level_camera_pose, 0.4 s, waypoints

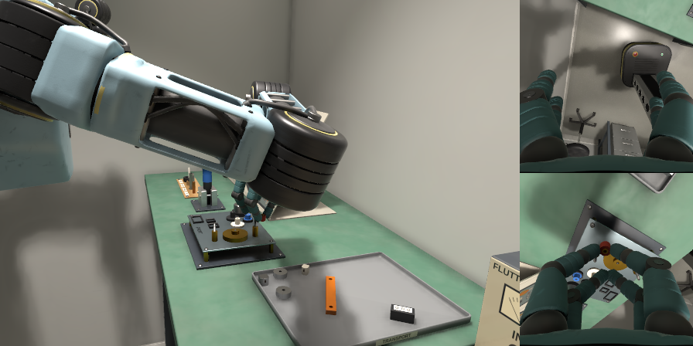R -4 278 750, -10 99 9, -66 0 -75, 9, tips 19 -14 130, 19 11 131, -19 8 131, -19 -4 131. L -405 100 1032, 0 100 0, 58 0 -81, 112, tips 19 66 131, 19 -66 131, -19 -66 131, -19 66 131. Base. Camera 373, 0 26 97, 100 -2 0
R499569438490599509434500425009t500500500i500500500m500500500r500500500 L399525508500600500558500419112t500500500i500500500m500500500r500500500 B500500500

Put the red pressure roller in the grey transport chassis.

R475574449487599507451500413000t500506497i500491496m500491496r500509495
